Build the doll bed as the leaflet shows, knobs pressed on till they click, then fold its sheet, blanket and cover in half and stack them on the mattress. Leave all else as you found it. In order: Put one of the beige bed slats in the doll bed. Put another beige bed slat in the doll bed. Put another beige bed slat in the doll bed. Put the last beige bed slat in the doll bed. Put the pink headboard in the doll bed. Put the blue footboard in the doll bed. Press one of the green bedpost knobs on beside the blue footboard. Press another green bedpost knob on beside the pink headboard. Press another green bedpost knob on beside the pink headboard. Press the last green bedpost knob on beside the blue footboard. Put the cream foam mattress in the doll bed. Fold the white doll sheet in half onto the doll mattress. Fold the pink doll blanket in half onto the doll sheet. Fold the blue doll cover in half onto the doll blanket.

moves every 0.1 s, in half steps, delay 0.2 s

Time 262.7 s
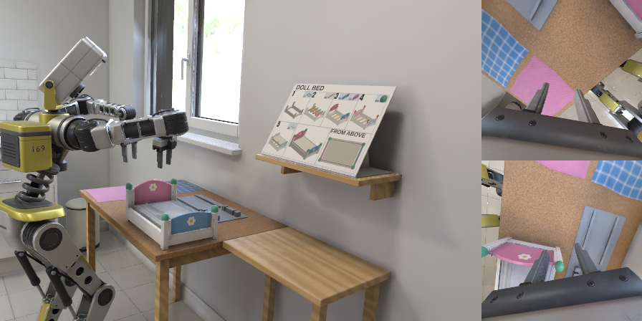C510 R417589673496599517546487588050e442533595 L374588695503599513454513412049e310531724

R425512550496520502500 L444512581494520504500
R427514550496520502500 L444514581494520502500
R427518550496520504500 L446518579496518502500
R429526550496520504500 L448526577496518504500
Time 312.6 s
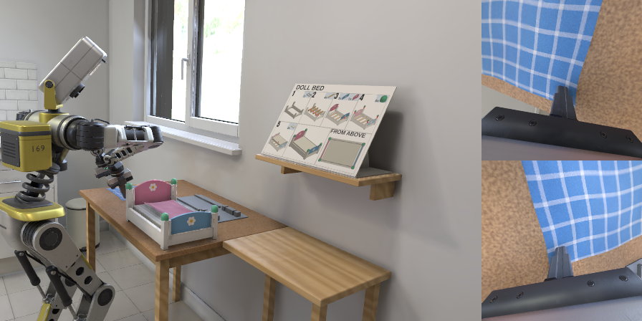C510 R366637710520593529577466554000e408555656 L339637747533594511423533445000e257557729

R484506486 L486504490
R488506490 L490504492
hold
hold
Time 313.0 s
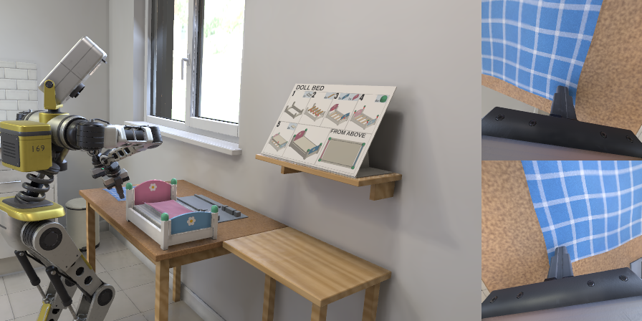C510 R363637707520593529577466554000e407555657 L336637745533594511423533445000e253557728

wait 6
R496500496 L498500498
R498492498498500502510 L498492500498500502510
R506480502498500502506 L504480504498500502506
R514472508498500504509 L512472508498500504503
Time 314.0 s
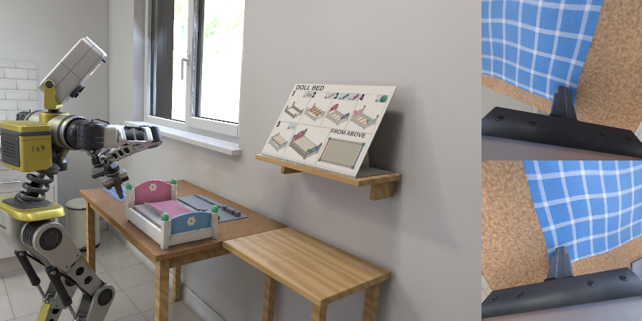C510 R362637707520594529577467554000e407555657 L336637744533594510423533445001e253557727

R524478515494500508500 L524478517494500508500e538484515
R536490521490500512512e524488485 L533490525490500512512
R539496523490500516500e524496483 L537496529490500514500
R541496523490500516511 L537496527490502516511e568504514
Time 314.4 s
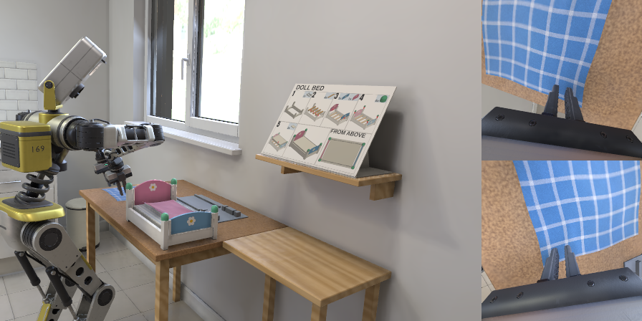C510 R366633709516595525578472555024e410553655 L339633747528596507422528444024e256554729

R542500521488500514500 L537498527488502516500e568510510
R539500523488500514510 L537500527488500514511e572510508
R539496523490502516500 L539496529490500514500e578504504
R540498521490500514506 L537498525490500514505
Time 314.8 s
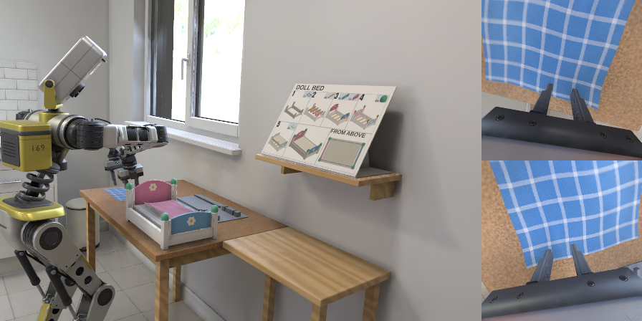C510 R375632714505598517581486557045e414554652 L348632753517598498419513443046e271555732

R536504519492500512500 L533504523492500512500
R528512515494500508500 L526512521494500508500
R520518512496500504500 L518516514498500504500
R512520508 L512520508
